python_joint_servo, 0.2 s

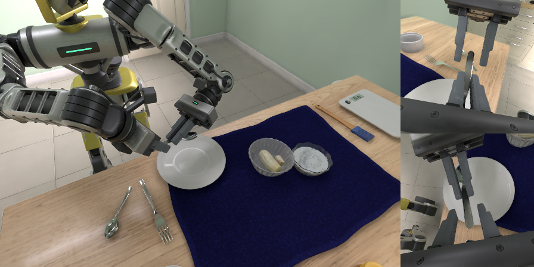R joints 91 -12 -70 37 -74 89 -66, 491 160 126, -24 50 -83, 89 45 2, 36. L joints 124 -13 138 113 108 103 -154, 471 200 111, 47 -81 -34, -88 -47 -8, 11. Torso joints 233. Camera 862 145 525, -66 22 -72, 33 94 -2
right.servo_j([1.597, -0.213, -1.222, 0.646, -1.295, 1.547, -1.158])
right.gripper.move(0.036)
left.servo_j([2.165, -0.222, 2.407, 1.966, 1.891, 1.805, -2.683])
left.gripper.move(0.011)
torso.move(0.233)

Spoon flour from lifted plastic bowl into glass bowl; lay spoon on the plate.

right.servo_j([1.597, -0.215, -1.222, 0.642, -1.295, 1.548, -1.159])
right.gripper.move(0.000)
left.gripper.move(0.009)
